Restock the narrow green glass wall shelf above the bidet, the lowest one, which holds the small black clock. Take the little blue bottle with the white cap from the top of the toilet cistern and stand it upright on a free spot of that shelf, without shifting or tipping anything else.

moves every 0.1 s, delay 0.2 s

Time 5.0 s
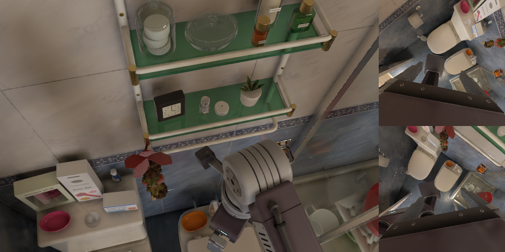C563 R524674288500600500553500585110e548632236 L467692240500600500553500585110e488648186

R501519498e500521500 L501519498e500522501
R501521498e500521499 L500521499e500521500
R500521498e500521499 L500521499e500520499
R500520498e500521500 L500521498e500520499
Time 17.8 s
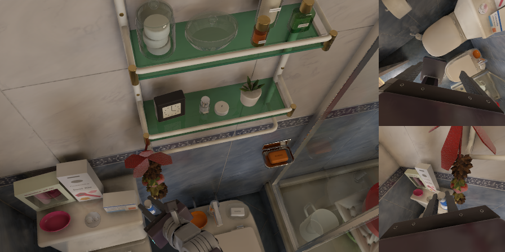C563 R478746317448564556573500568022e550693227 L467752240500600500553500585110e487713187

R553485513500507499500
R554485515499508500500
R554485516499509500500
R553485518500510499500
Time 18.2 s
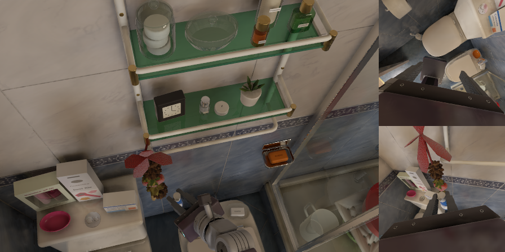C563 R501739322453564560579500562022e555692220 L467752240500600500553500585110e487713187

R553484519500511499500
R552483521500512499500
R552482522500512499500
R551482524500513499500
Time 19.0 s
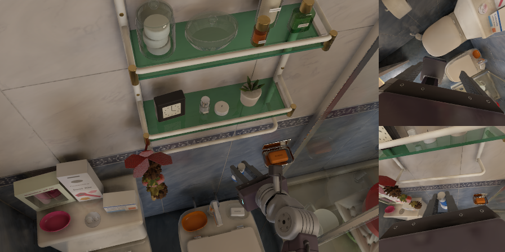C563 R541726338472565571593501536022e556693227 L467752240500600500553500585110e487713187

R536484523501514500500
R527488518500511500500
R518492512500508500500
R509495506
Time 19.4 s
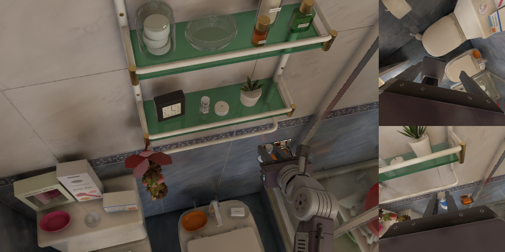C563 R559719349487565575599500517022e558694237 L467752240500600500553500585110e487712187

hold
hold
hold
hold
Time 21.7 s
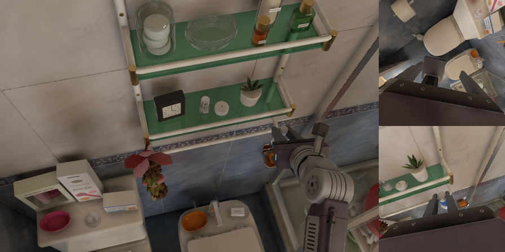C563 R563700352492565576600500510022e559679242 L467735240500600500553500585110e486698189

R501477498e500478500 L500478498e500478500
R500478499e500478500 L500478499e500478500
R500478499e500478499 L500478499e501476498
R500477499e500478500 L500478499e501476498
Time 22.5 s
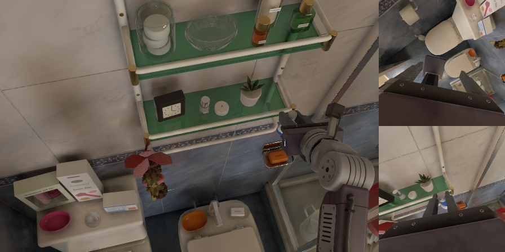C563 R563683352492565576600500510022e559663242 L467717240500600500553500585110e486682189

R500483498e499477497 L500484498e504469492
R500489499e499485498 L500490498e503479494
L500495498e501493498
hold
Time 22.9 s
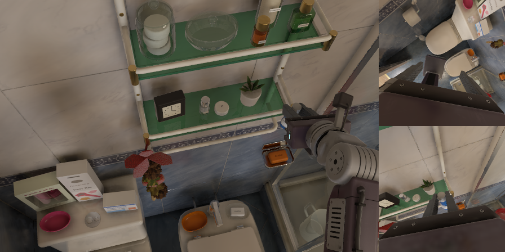C563 R563674352492565576600500510022e559652241 L467708240500600499553500585110e487668187

hold
hold
hold
R500498508501502500500
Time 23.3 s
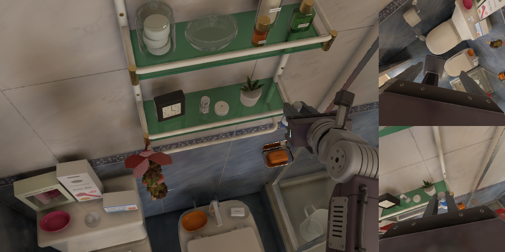C563 R563674353492565576600500510022e559652242 L467708240500600500553500585110e487669187

R499498520501504500500
R499500532500505499500
R499502538500505499500
R497508536
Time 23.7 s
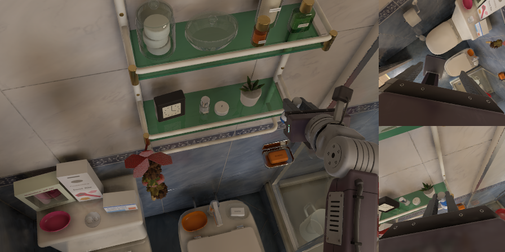C563 R563673356494564576600500507022e559653246 L467708239500600500553500585110e487669187

R496512530501499501500
R495517519501496501500
R495520510501494500500
R497518503
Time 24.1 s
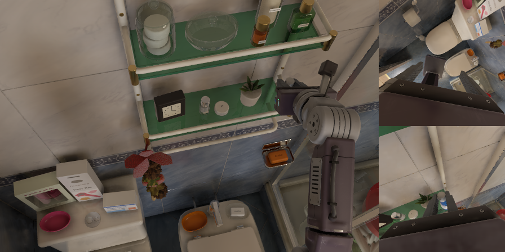C563 R562678372497565576600500504022e559663264 L467708240500600500553500585110e487669187

R499513499501498500500
R500507498
hold
hold
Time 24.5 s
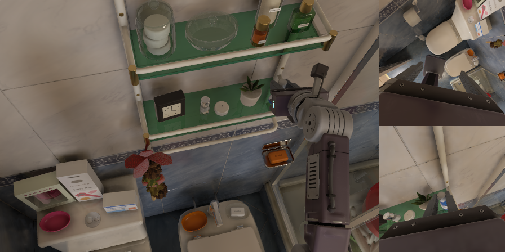C563 R561686375493565576600500510022e559663263 L466708240500600500553500585110e487669187

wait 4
R501498497
hold
hold
hold
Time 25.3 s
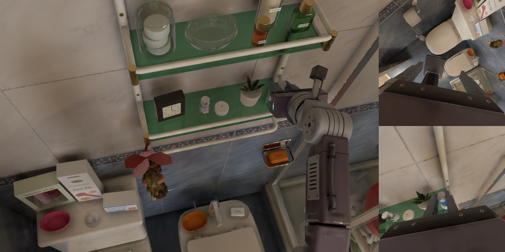C563 R561686375493565576600500510022e559663263 L467708240500600500553500585110e487669187

hold
R500500499
R500501499
R500502498
R500501498
R500500498
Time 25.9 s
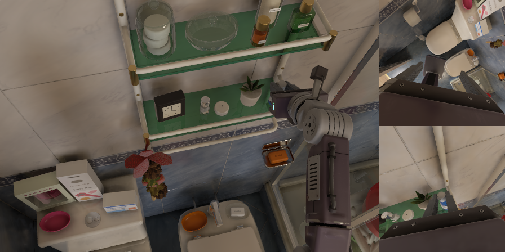C563 R561687375493565576600500510022e559663263 L467708240500600500553500585110e487669187

R500501498
R500502498
R500499498
hold
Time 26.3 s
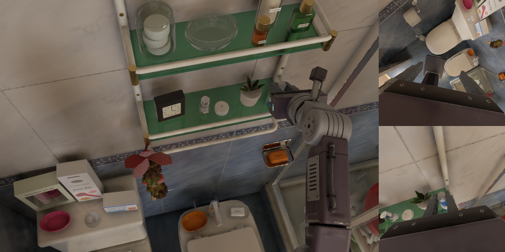C563 R561687375493564576600500510022e559662262 L467708240500600500553500585110e487669187

hold
hold
hold
hold
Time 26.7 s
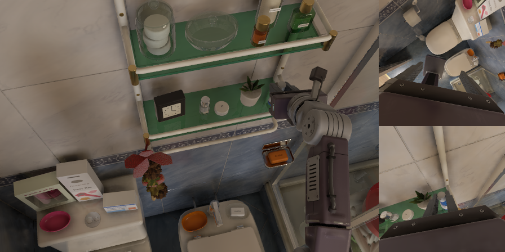C563 R561687375493565576600500510022e559662262 L467708240500600500553500585110e487669187

R500499498500500500510
hold
hold
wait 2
R501495495
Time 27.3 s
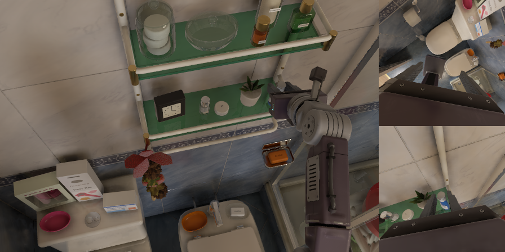C563 R561687375493565576600500510032e559662262 L467708240500600500553500585110e487669187

R501492491501499500500
R501490487
R502488485500500500504
R502486483
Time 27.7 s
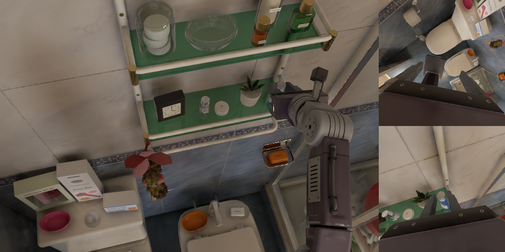C563 R561686374492564576599500510032e559661261 L467708240500600500553500585110e487669187

R502485481500500500516
R503480475
R504473468500500500514
R504472465
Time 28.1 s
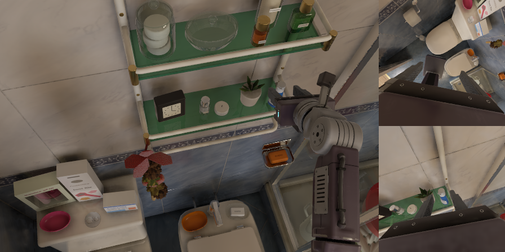C563 R562681367492564576599500510052e559658255 L467708240500600500553500585110e487669187

R503475468500500500506
R502481476
R502488484
R501493492
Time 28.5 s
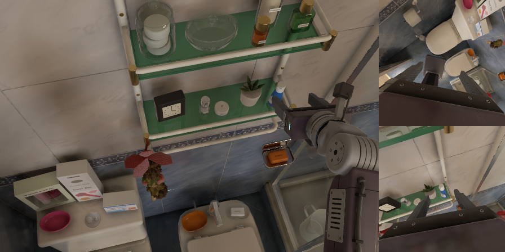C563 R563670354492564577599500510072e559653244 L467708239500600500553500585110e487669187

hold
R500499498
hold
hold
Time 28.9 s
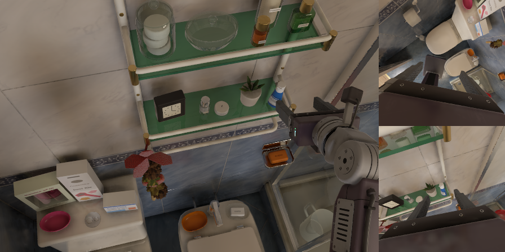C563 R563667351492564577599500510072e559652242 L467708240500600500553500585110e487669187

hold
hold
hold
hold
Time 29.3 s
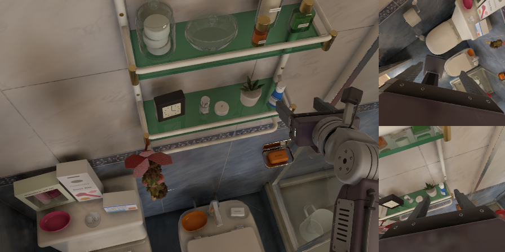C563 R563667350492564577599500510072e559652242 L467708240500600500553500585110e487669187

hold
hold
hold
hold
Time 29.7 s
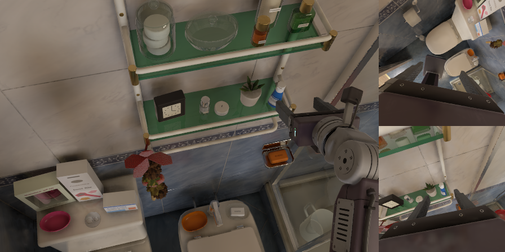C563 R563667350492564577599500510072e559652242 L467708240500600500553500585110e487669187

hold
hold
hold
hold
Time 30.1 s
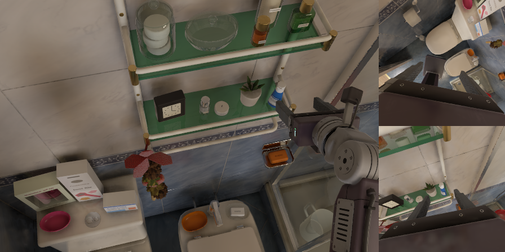C563 R563667350492564577599500510072e559652242 L467708240500600500553500585110e487669187

done
